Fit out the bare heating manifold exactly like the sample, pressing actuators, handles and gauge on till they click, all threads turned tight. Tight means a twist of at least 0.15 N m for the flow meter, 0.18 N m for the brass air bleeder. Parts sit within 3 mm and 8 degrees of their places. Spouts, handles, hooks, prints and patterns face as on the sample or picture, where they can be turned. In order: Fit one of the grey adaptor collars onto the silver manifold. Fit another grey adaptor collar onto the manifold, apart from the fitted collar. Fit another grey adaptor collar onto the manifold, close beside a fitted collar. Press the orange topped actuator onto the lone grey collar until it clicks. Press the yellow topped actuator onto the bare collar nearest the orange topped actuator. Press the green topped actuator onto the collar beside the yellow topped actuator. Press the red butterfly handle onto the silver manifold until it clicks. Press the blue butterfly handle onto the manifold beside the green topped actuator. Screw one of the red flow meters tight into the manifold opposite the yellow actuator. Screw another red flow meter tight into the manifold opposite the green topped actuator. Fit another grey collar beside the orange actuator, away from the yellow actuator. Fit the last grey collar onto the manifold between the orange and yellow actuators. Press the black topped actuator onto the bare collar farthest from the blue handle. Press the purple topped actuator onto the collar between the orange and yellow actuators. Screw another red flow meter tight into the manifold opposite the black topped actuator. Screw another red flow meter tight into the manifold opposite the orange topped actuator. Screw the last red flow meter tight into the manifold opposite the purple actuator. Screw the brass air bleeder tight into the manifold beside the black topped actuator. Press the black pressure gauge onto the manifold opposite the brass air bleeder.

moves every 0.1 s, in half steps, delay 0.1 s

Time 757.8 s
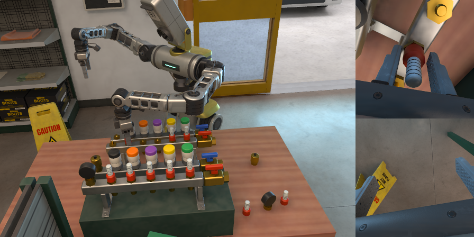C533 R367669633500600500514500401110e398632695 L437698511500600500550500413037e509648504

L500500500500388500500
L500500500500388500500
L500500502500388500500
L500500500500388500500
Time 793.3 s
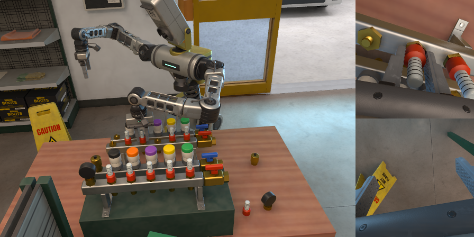C533 R367669633500600500514500401110e399631695 L453698512500600500401500486027e523655500

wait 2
L500500500500546500500
L500500500500592500500
L500500500500610500500
L498500500500612500500
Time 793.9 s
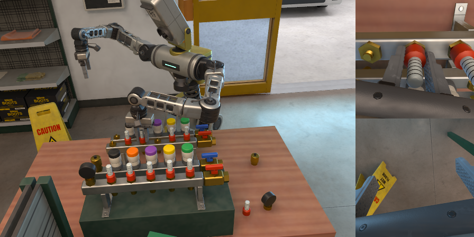C533 R367669633500600500514500401110e399631695 L453698512500600500406500535028e523655500

L500500502500618500500
L500500502500618500500
L500500500500618500500
L500500500500620500500
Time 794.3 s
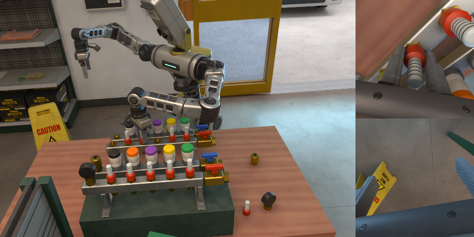C533 R367670633500600500514500401110e399631695 L453698512500600500461500592029e523655500

L500500500500620500500
L500500500500620500500
L500500500500620500500
L502500500500620500500
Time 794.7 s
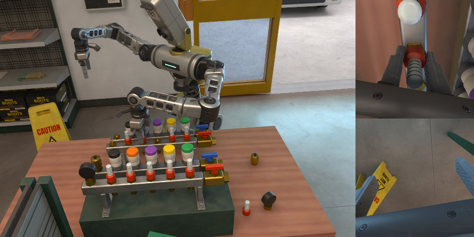C533 R367670633500600500514500401110e399631695 L452698512500600500542500591028e523654500

L502500500500620500500
L500500500500618500500
L500500500500618500500
L500500500500620500500
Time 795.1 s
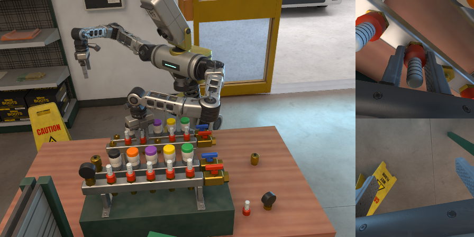C533 R367669633500600500514500401110e399631695 L453698512500600500595500532029e523654500

L500500500500620500500
L500500500500618500500
L500500500500620500500
L498500500500622500500
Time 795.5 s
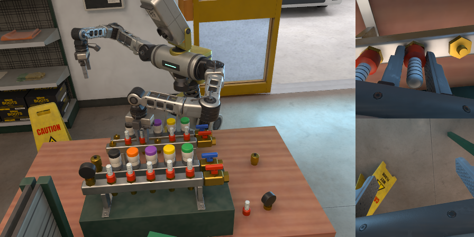C533 R367669633500600500514500401110e399631695 L453698512500600500588500452029e523654500

L500500500500620500500
L498498500500618500500e498492500
L500498500500620500500
L502498502500612500500
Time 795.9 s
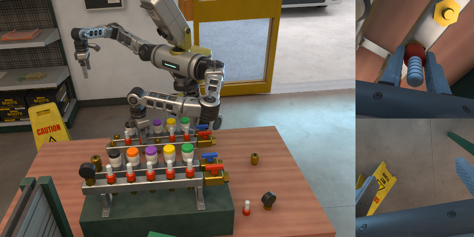C533 R367669633500600500514500401110e399631696 L453698512500600500514500401029e523653500

L502500500500574500500
L500500500
L500500500500510500500
hold
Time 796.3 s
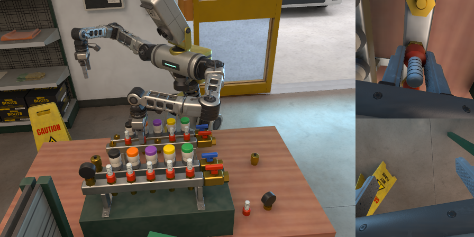C533 R367669633500600500514500401110e399631696 L453698512500600500494500400027e523652500

L500500500500506500510
hold
L500500500500504500500
hold
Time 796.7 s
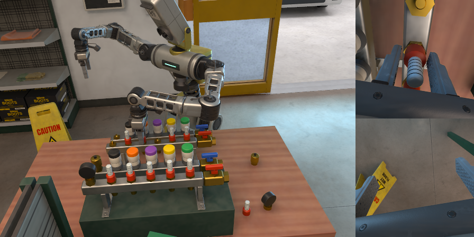C533 R367669633500600500514500401110e399631696 L453698512500600500492500400037e523653500

hold
hold
L500500500500454500500
L500500500500408500500
L500500500500390500500
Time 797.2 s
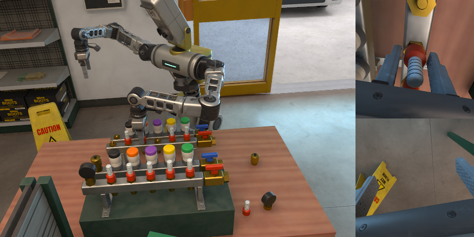C533 R367669633500600500514500401110e399631696 L453698512500600500514500401037e523653500

L500500500500388500500
L500500500500388500500
L500500500500388500500
L500500500500388500500e498498500
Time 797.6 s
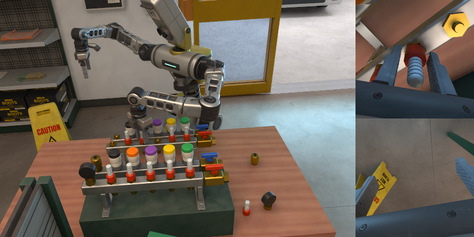C533 R367669633500600500514500401110e399631696 L453698512500600500582500443037e523654500

L500500500500388500500
L500500500500388500500
L500500500500388500500
L500500500500388500500
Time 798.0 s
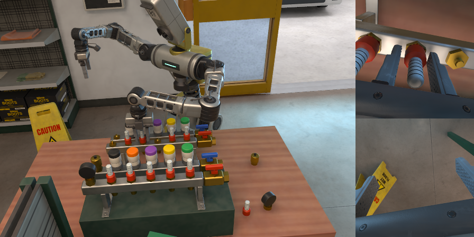C533 R367669633500600500514500401110e399631696 L453698512500600500597500523037e523654500

L500500500500388500500
L500500500500388500500e500498500
L500500500500388500500
L500500500500388500500
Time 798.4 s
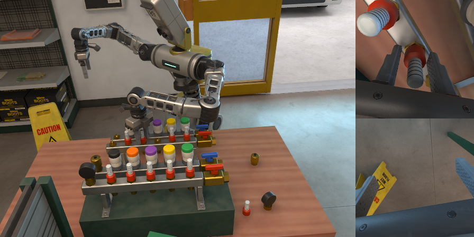C533 R367669633500600500514500401110e399631696 L453698512500600500548500587037e523654500

L500500500500388500500
L500500500500388500500
L500500500500388500500
L500500500500388500500
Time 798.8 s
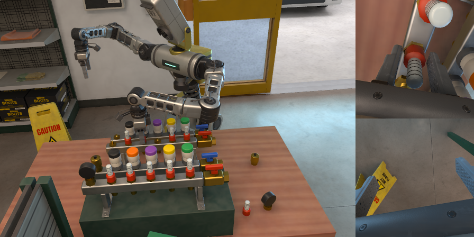C533 R367670633500600500514500401110e399631696 L453698512500600500468500595037e523655500

L500500500500388500500
L500500500500388500500e498498500
L500500500500388500500
L500500500500388500500
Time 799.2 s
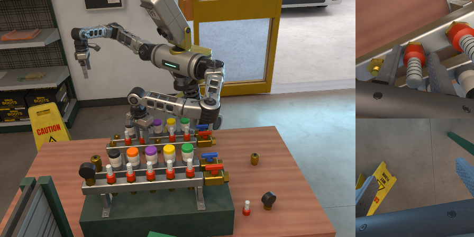C533 R367669633500600500514500401110e399631696 L453698512500600500408500540037e523655500

L500496500500396498500
L500478500500434498500
L500456500500474500512e496476498
Re500502498 L502426500500492500500e500440498
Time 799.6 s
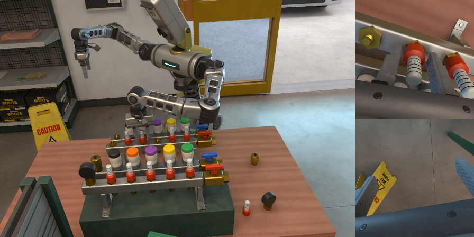C533 R367670633500600500514500401110e399631696 L453695512500600500402500481037e522653500

L504404498500492500500e504416500
L515392492500484500500e515406504
L531396486500478500500e529408509
L552410476500476500500e551428508
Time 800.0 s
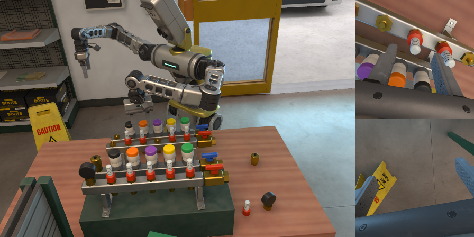C533 R367670633500600500514500401110e398632695 L455675511500600500404500471049e526634501

L570426466500474500500e569442508
L585452456500474500500e583470504
L595470451500474500500e589488506
L599488448502472498500e592498509
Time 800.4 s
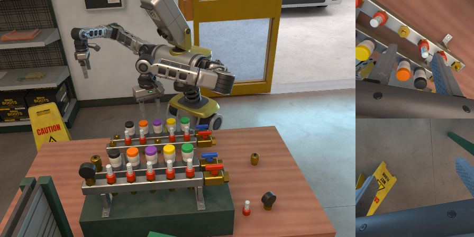C533 R367669633500600500514500401110e398632695 L471661503500600499412499453049e543627502

L598498446500470500500e586508512
L596504444500470500500
L596506440500472498500
L593506437500470498500
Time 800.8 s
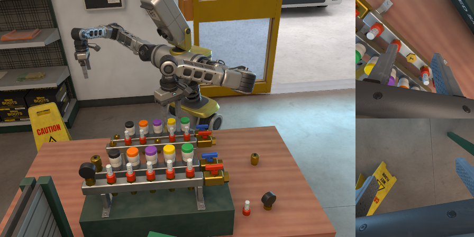C533 R367669633500600500514500401110e398632695 L492660492499600500424499435049e561631505

L591506435500470500500
L589506433500470500500
L586506429500470498500
L584506426500470498500
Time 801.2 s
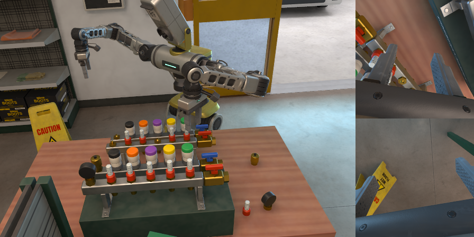C533 R367669633500600500514500401110e398632695 L512662478499600500440500420049e572636509

L582506424500470498500
L580508422498470498500
L577510419498470500500e504496504
L575516417498470500500
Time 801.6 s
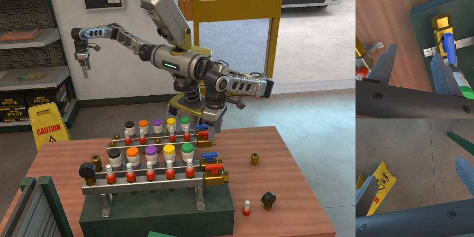C533 R367669633500600500514500401110e398632695 L532664459500600501463501407049e574637510

L571524419498472498500
L566542424498472498500
L558560429498472500500
L545578440498474500500
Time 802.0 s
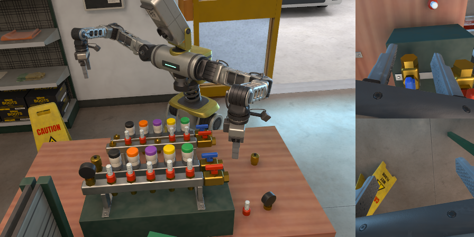C533 R367669633500600500514500401110e398632695 L546670445500600500481500402049e571638508

L533592452498474498500
L520604467498474498500
L512608480500476500500
L505602491500484500500
